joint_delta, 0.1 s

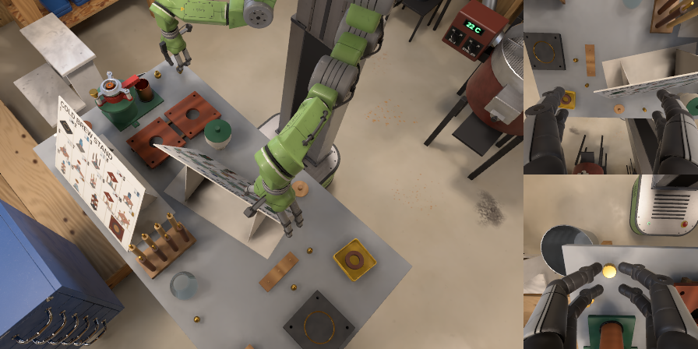R joints 47 -26 28 90 143 113 3, 270 -397 56, 0 0 -100, -5 100 0, 22, tips 19 -19 147, 18 19 146, -18 19 146, -18 -19 146. L joints 18 -9 85 36 120 148 -168, 503 331 313, 0 0 -100, 0 -100 0, 126, tips 18 74 147, 18 -74 147, -18 -74 147, -18 74 147. Torso joints 824. Base. Camera 764 528 1188, -32 -29 -90, -71 70 3

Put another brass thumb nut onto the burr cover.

R501504494495505490504499t500500500i500500500m500500500r500500500 B500500500
